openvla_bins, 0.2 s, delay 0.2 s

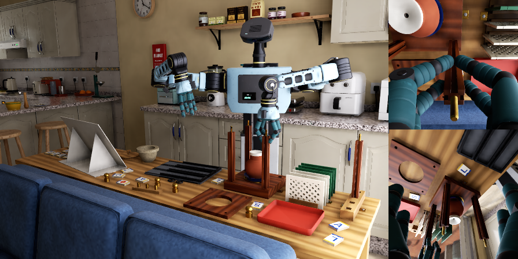R -22 -81 1469, 23 96 18, 10 -20 97, 112, tips 19 -66 131, 19 66 131, -19 66 131, -19 -66 131. L 300 37 1365, 3 98 20, 80 10 -59, 0, tips 18 9 129, 19 -7 128, -19 -16 131, -19 18 131. Base. Camera 556, -2 -98 -20

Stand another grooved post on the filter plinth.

128 128 128 128 128 128 255 128 128 128 128 128 128 128 128 128 128 128 128 128 128 128 128 128 128 78 128 129 128 128 127 128 128 126 128 128 130 128 128 128 128
